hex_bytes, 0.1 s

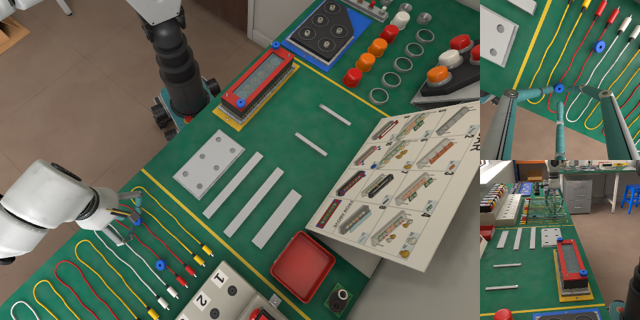R -281 656 92, 0 100 0, -68 0 -74, 33, tips 0 -23 200, 20 11 200, -20 12 199. Base. Camera 1483, -1 93 36, 100 1 0

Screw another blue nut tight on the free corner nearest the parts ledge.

800800800800800800CF4800800800800800800800800800800800800
